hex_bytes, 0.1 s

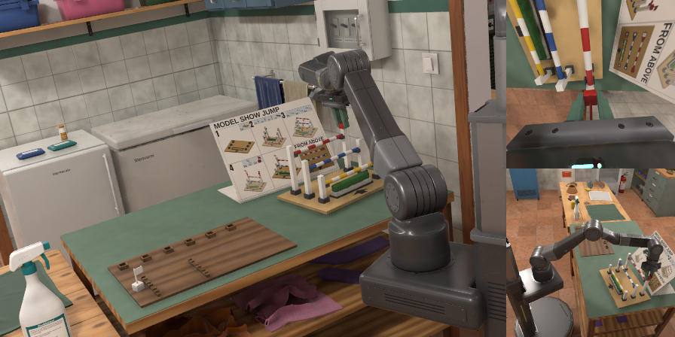R 228 570 2150, 14 99 10, -60 0 80, 22. Base. Camera 763, -5 30 95, 99 16 0

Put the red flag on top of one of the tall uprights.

7FE7FE81C800800800FEE800800800
